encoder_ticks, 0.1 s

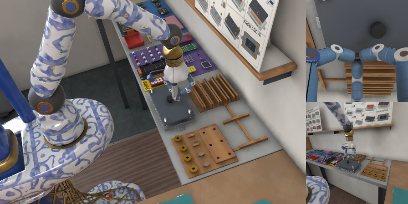R joints 15 25 10 110 -7 46 -55, 483 -59 936, -1 -1 -100, 60 80 -2, 10, tips 0 -12 133, 11 6 133, -11 7 133. Torso joints 541. Base. Camera 189 -841 1695, 18 72 -68, 91 -38 -17
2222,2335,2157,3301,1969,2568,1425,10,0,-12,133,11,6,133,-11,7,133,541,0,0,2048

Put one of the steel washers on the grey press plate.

2154,2349,2168,3279,1967,2577,1502,0,0,-7,129,3,2,127,-4,3,128,541,0,0,2048
